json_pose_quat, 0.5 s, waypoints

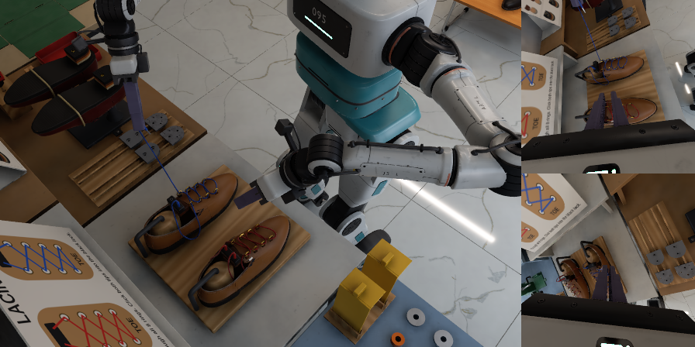R 597 -80 265, 22 34 -91, -38 -83 -40, 5. L 500 207 218, 40 -46 -79, -91 -18 -36, 15. Base. Camera 737 679 1071, -29 -49 -82, -82 57 -4
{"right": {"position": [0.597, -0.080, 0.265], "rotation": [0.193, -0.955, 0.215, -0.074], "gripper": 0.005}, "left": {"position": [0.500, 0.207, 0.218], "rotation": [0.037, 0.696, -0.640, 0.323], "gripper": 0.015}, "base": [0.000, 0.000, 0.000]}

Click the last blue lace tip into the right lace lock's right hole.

{"right": {"position": [0.622, 0.006, 0.211], "rotation": [0.063, -0.973, -0.025, -0.220], "gripper": 0.000}, "left": {"position": [0.500, 0.201, 0.209], "gripper": 0.014}}
